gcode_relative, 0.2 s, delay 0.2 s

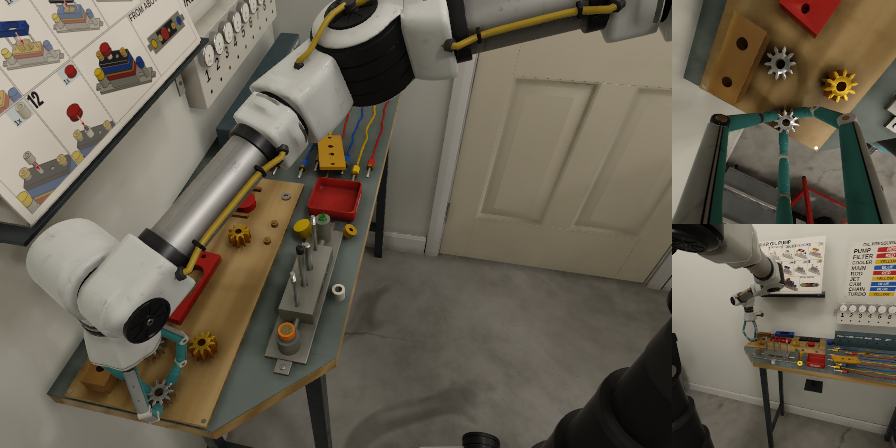R 646 70 15, 6 0 -100, -100 0 -6, 27, tips 0 -16 199, 20 10 199, -18 10 199. Base. Camera 314 303 663, 17 -67 -72, -98 -21 -3

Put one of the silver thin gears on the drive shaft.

G91 G1 X-13.4 Y-17.8 Z28.9 A-0.2 B0.2 C0.0 S11.6
M100 (index) -1.0 -0.1 -0.1
